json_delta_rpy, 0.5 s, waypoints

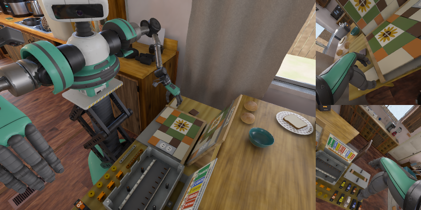R 408 -435 1291, 0 0 -100, 100 0 0, 96, tips 15 -12 123, 21 106 124, 4 106 125, -13 107 122, -28 104 102. L 330 315 847, 3 2 -100, -100 -3 -3, 57, tips 15 -11 125, 24 -83 125, 6 -83 125, -10 -41 66, -22 -39 60. Base. Camera 680 -458 1556, -39 64 -66, 85 53 2

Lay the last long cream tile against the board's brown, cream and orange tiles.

{"right": {"position": {"x": 0.6, "y": -0.1, "z": 0.3}, "rotation": {"roll": 0.3, "pitch": 0.2, "yaw": 0.0}}, "left": {"position": {"x": 0.5, "y": 40.3, "z": -13.6}, "rotation": {"roll": 0.1, "pitch": 0.5, "yaw": 0.1}, "grip": 0.60, "thumb": {"thumb_x": 0.1, "thumb_y": 0.3, "thumb_z": 0.0}, "index": {"index_x": 0.0, "index_y": -0.2, "index_z": 0.0}, "middle": {"middle_x": 0.0, "middle_y": -0.2, "middle_z": 0.0}, "ring": {"ring_x": 0.0, "ring_y": 0.0, "ring_z": 0.1}, "little": {"little_x": 0.1, "little_y": 0.0, "little_z": 0.1}}}
